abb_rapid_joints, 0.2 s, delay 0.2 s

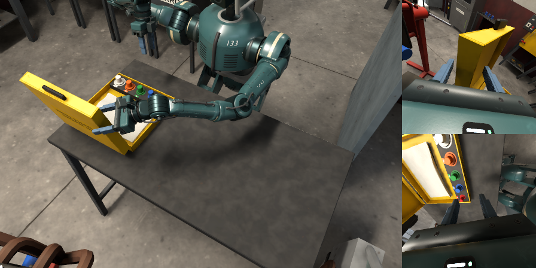R joints 138 82 -89 139 -53 100 -29, 253 -259 207, 20 18 -96, -98 -3 -21, 46. L joints 85 -1 -50 49 82 -48 -14, 681 -128 266, 49 -81 -32, -82 -55 15, 68. Torso joints 250. Base. Camera 1063 474 1046, -52 -30 -80, -51 86 0
T_ROB_R: MoveAbsJ [137.5,82.4,-88.9,138.8,-53.2,100.4,-28.6], vmax, fine, tool0;
T_ROB_R: g_MoveTo 46.4;
T_ROB_L: MoveAbsJ [85.4,-1.0,-50.0,48.9,81.7,-47.7,-13.9], vmax, fine, tool0;
T_ROB_L: g_MoveTo 67.7;
Set_torso [249.9];
Set_base [0.0,0.0,0.0];

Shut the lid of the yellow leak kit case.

T_ROB_R: MoveAbsJ [137.6,82.4,-88.9,138.7,-53.1,100.4,-28.6], vmax, fine, tool0;
T_ROB_L: MoveAbsJ [78.2,6.7,-49.3,68.7,84.0,-44.6,-22.6], vmax, fine, tool0;
